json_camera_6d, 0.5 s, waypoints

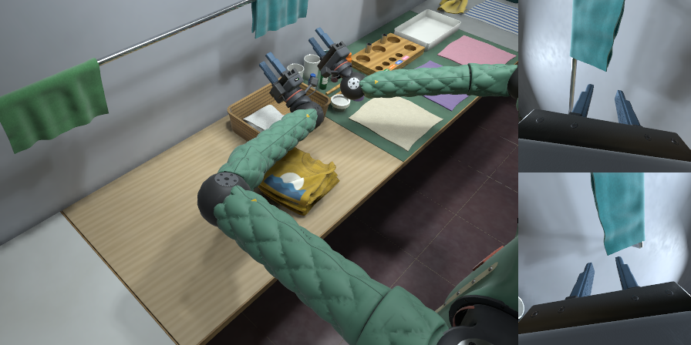R 188 -448 1459, -57 -81 14, 34 -39 -86, 40. L 23 -336 1338, -60 -80 5, -38 34 86, 40. Base. Camera 1027, 2 -70 -71
{"right": {"position": [0.188, -0.448, 1.459], "rotation": [-0.749, 0.440, -0.496, 0.341, -0.386, -0.857], "gripper": 0.040}, "left": {"position": [0.023, -0.336, 1.338], "rotation": [0.701, -0.500, 0.509, -0.382, 0.339, 0.860], "gripper": 0.040}, "base": [0.000, 0.000, 0.000]}

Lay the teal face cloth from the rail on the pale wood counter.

{"right": {"position": [0.179, -0.461, 1.467], "rotation": [-0.723, 0.468, -0.509, 0.451, -0.238, -0.860], "gripper": 0.040}, "left": {"position": [0.030, -0.362, 1.358], "rotation": [0.700, -0.499, 0.511, -0.456, 0.239, 0.857], "gripper": 0.040}, "base": [0.000, 0.000, 0.000]}
